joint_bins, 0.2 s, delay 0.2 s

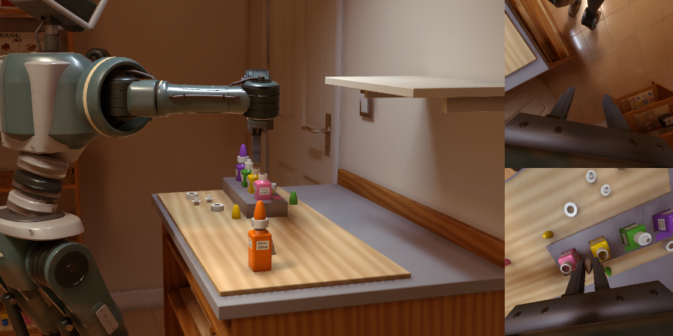R joints 88 53 -84 98 -90 95 -88, 477 -265 1015, 0 1 -100, 73 68 1, 15. L joints 79 64 -62 122 -85 108 -106, 373 272 1066, 1 0 -100, -29 96 0, 52. Torso joints 424. Base. Camera -931 -1433 1320, 75 63 -18, 64 -77 0

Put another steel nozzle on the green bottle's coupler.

130 100 128 99 126 129 127 26 128 128 128 128 128 128 128 121 128 128 128 128
